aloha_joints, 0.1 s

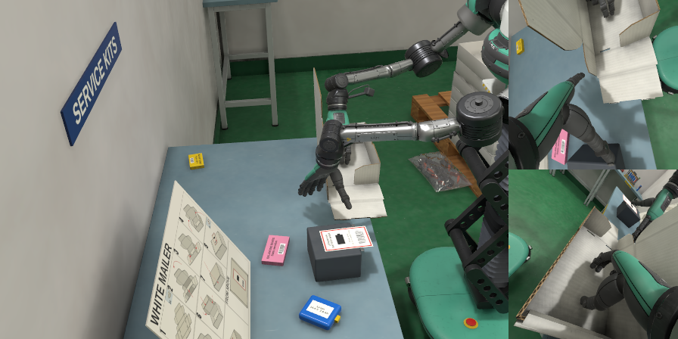R joints 39 15 -37 70 65 -76 -65, 502 -42 867, 2 0 -100, 3 100 0, 62, tips 15 9 124, 24 86 125, 6 86 125, -10 40 67, -21 39 60. L joints 71 35 -76 53 87 -73 -51, 568 277 917, -18 36 -92, -38 83 40, 96, tips 17 31 114, 27 -144 97, 4 -154 102, -18 -145 97, -39 -123 85. Torso joints 354. Base. Camera 710 1475 1830, 4 -83 -55, -100 0 -7
[1.243, 0.616, -1.331, 0.925, 1.512, -1.275, -0.888, 1.00, 0.017, 0.031, 0.114, 0.027, -0.144, 0.097, 0.004, -0.154, 0.102, -0.018, -0.145, 0.097, -0.039, -0.123, 0.085, 0.682, 0.269, -0.643, 1.218, 1.134, -1.327, -1.130, 0.65, 0.015, 0.009, 0.124, 0.024, 0.086, 0.125, 0.006, 0.086, 0.125, -0.010, 0.040, 0.067, -0.021, 0.039, 0.060, 0.354, 0.000, 0.000, 0.000]

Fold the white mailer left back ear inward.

[1.182, 0.679, -1.313, 1.076, 1.517, -1.202, -0.821, 1.00, 0.017, 0.031, 0.114, 0.027, -0.144, 0.097, 0.004, -0.154, 0.101, -0.018, -0.145, 0.098, -0.039, -0.123, 0.085, 0.676, 0.263, -0.644, 1.182, 1.138, -1.315, -1.156, 0.74, 0.015, 0.004, 0.124, 0.024, 0.088, 0.125, 0.006, 0.092, 0.126, -0.010, 0.040, 0.066, -0.021, 0.039, 0.059, 0.353, 0.000, 0.000, 0.000]
